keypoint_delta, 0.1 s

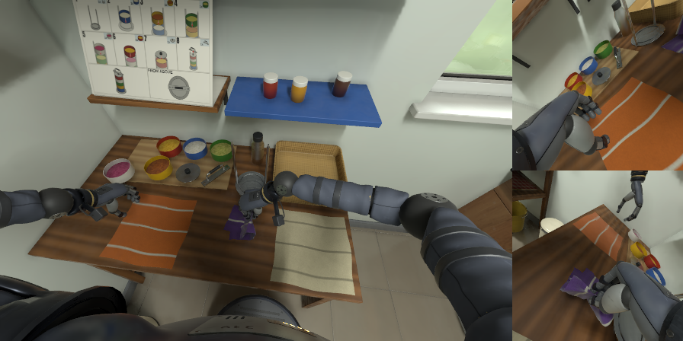R -19 663 311, 0 100 0, -100 0 8, 0, tips 15 36 126, 22 51 126, 3 51 126, -12 47 122, -28 49 109. L -435 618 325, 0 100 0, -34 0 -94, 42, tips 15 -18 124, 21 -75 125, 4 -76 126, -12 -76 122, -27 -78 110. Base. Head 8 52. Camera 750, 0 79 62, 100 0 0

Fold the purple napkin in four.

R494499502488501501497500500t502522493i498488495m501494497r500500500l500500500 L500500500499500496502500504t500500500i500500500m500500500r500500500l500500500 B500500500 E501500
